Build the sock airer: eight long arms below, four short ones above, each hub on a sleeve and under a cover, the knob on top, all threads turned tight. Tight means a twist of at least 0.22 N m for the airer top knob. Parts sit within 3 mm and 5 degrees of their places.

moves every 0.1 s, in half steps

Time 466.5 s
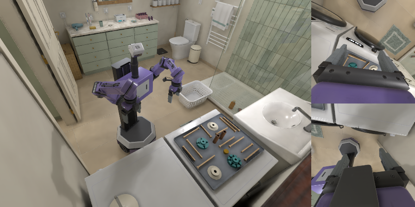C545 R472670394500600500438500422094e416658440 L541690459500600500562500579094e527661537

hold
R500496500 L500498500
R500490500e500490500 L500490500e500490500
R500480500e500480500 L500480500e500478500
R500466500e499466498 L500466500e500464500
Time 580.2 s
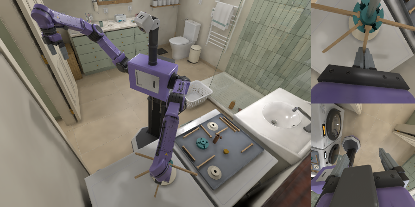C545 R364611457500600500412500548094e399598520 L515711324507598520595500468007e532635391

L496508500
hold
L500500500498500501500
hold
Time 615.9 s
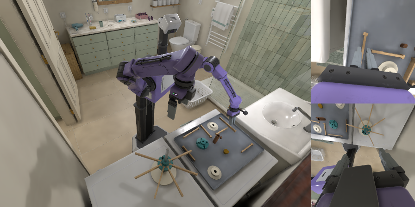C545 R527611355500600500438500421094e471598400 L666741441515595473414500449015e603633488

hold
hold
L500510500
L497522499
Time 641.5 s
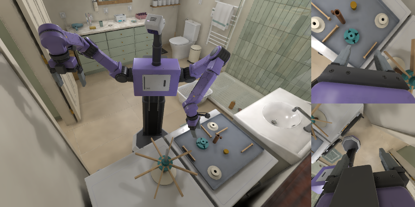C545 R407611391500600500400500496094e405598463 L579705394539590483460500408070e595598453

L646530617497382472500
L641538619501386470500
L635546620504392469500e466512459
L628556621511396468500e482530442
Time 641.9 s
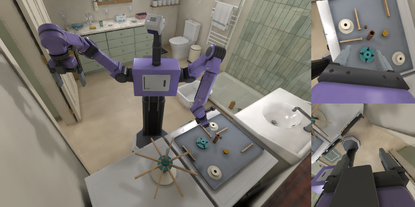C545 R407611391500600500400500496094e405598463 L601710412554584512521500402070e588596452

L622564622515402468500
L614572619519410470500
L606578617521416471500
L593584608521428476500
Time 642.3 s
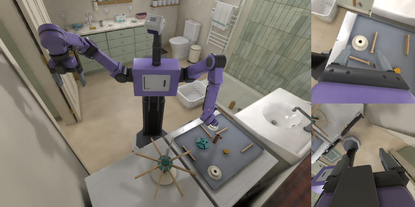C545 R407611391500600500400500496094e405598463 L619721430551573546566501425070e589605441

L577584591520442478500e542600432
L557576568517460485500
L536560545511474490500
L518542527506486495500
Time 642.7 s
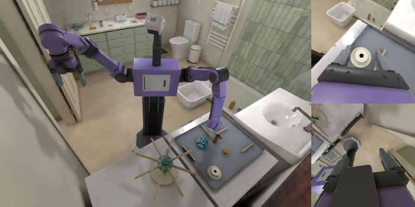C545 R407611391500600500400500496094e405598463 L629733442542563565584501445070e595619431

hold
hold
L501504502
hold
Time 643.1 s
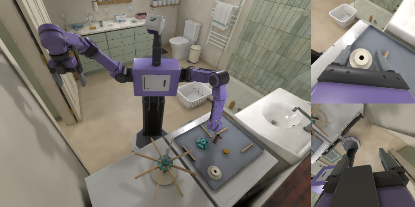C545 R407611391500600500400500496094e405598463 L630736444541561567585500447070e596622430

hold
hold
L500512500
L502526499
L502544499
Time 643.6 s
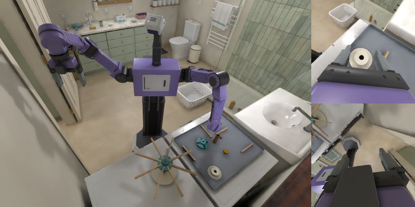C545 R407611391500600500400500496094e405598463 L630738444541562567585500447070e596624429

L502556499
L502556499
L501546502
L500528500
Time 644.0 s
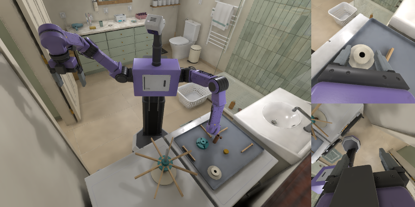C545 R407611391500600500400500496094e405598463 L631746444541561567585500447070e596631426

L500514500
hold
L500502500500500500471
hold
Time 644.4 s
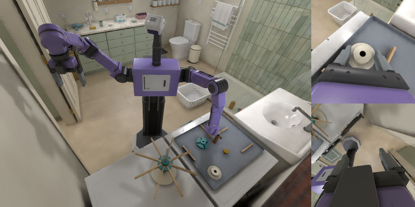C545 R407611391500600500400500496094e405598463 L631748444541561567585500447056e596633425

hold
L500500500
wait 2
L500488500
L500474500e504474512
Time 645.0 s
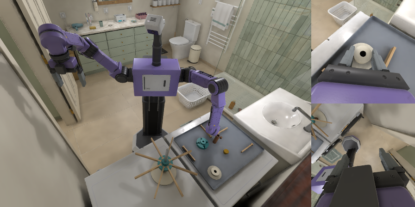C545 R407611391500600500400500496094e405598463 L631747444541561567585500447050e596633425

L500450500e504454521
L500434500
L496432497498496501500
L490440494496490502500
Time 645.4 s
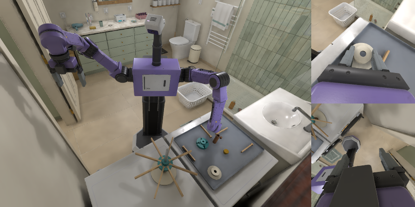C545 R407611391500600500400500496094e405598463 L631738443541562567585500448050e597625429

L475452481489474505500
L459456467482456509500
L439456446473434509500
L417450425469414509500e530460550
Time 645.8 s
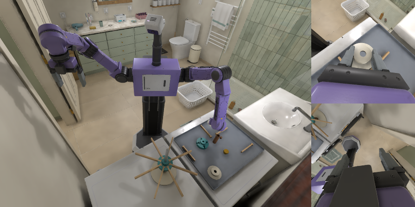C545 R407611391500600500400500496094e405598463 L624731438522570568595499470050e598617434

L400444405464398505500e524460548
L389436390465388502500
L386430381468386498500
L385426374473388496500
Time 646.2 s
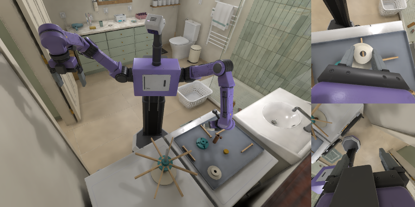C545 R407611391500600500400500496094e405598463 L607721422486582555596498527050e601611441

L387422373481392494500
L389420374487396496500
L392416375492400497500
L393412377496404502500
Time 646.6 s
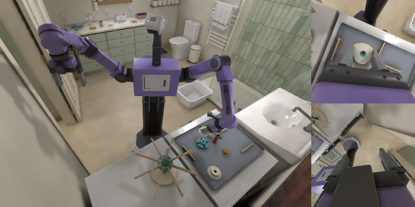C545 R407611391500600500400500496094e405598463 L590709403464587534568499574050e596605444

L394408379501410506500
L397406380503416510500
L398404381505422513500
L398402383505426518500
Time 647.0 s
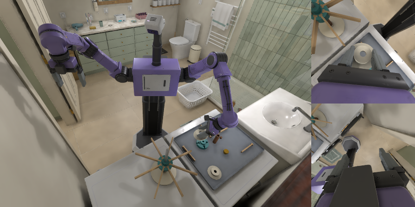C545 R407611391500600500400500496094e405598463 L574694384449584516529500596050e590602445

L397400384504430525500
L398398386503434528500
L398398386501440533500
L398400390498448537500
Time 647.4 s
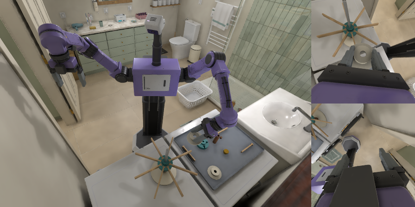C545 R407611391500600500400500496094e405598463 L558679367435576497495500600050e587601444

L403410401496456536500
L413426416495466534500
L429450439495476525500
L446474460496486518500
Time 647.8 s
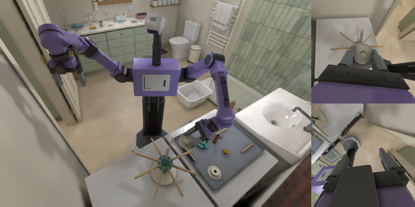C545 R407611391500600500400500496094e405598463 L545668355425564483478500597050e586602442

L466488477
hold
hold
hold
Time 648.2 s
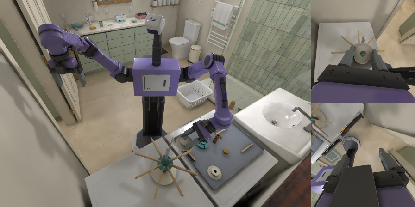C545 R407611391500600500400500496094e405598463 L542667352424562481476500597050e586603441

hold
hold
L489500496
L477500494
L453500488
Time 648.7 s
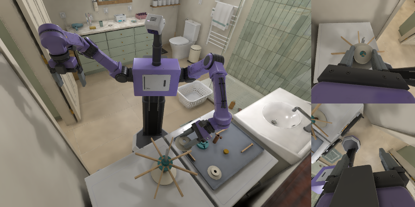C545 R407611391500600500400500496094e405598463 L540667352424562481476500597050e585603441

L431500483
L415500478501500502500
L410500476
L420504480
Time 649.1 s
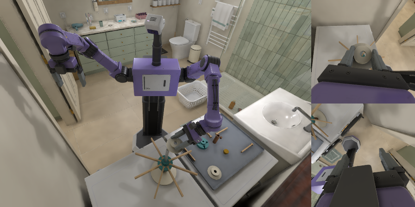C545 R407611391500600500400500496094e405598463 L527667349423562481476500597050e579604438

L436508483
L457516490e471510488
L478522496
L490528498
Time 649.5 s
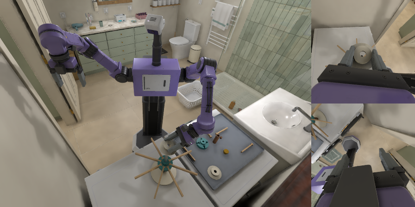C545 R407611391500600500400500496094e405598463 L521670347423561481476500597050e575606435

L497530499
L500532500
L500530500
L500530500
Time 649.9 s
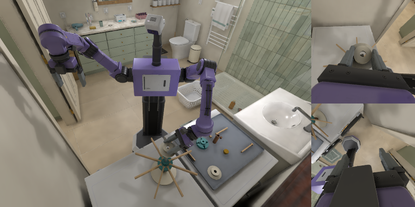C545 R407611391500600500400500496094e405598463 L520675347423561481476500597050e575608434

L500530500
L501530502
L501526502
L501518502
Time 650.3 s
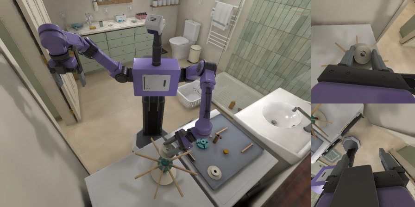C545 R407611391500600500400500496094e405598463 L520679347423561481476500597050e575609432

hold
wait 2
L500500500
hold
L500502500
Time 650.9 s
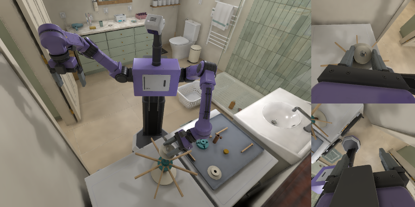C545 R407611391500600500400500496094e405598463 L520680347423561481476500597050e575610432

L500510500
L500522500
L500546500
L500568500
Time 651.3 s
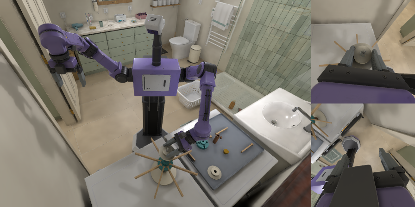C545 R407611391500600500400500496094e405598463 L520684347423561481476500597050e575611431

L500588500
L501598502e501544470
L501602502e500548469
L501600502e500552469
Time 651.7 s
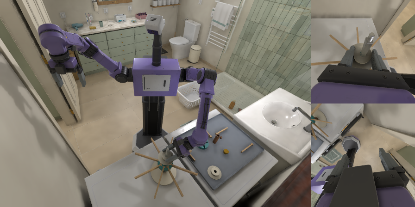C545 R407611391500600500400500496094e405598463 L520699347423561481476499597050e576618426

L501586502e503546474
L501568502e501540479
L500550500
L500536500
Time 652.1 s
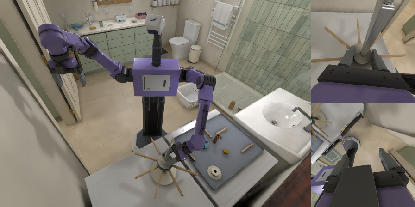C545 R407611391500600500400500496094e405598463 L520710347423561481476500597050e576625423

L500526500
L501522502
hold
hold
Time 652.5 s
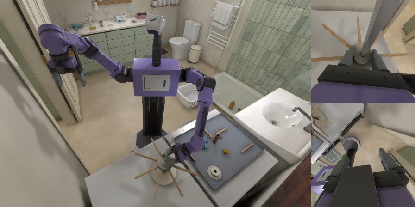C545 R407611391500600500400500496094e405598463 L520713347423561481476500597050e576627422

hold
hold
L500504500500500500520
hold
hold
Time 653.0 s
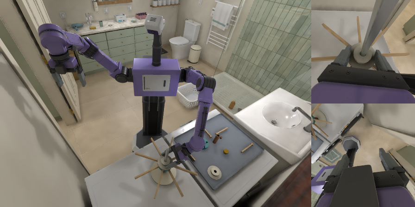C545 R407611391500600500400500496094e405599463 L520713347423561481476500597070e576627422

hold
L505496502
L513490504
L529480508
L544468511
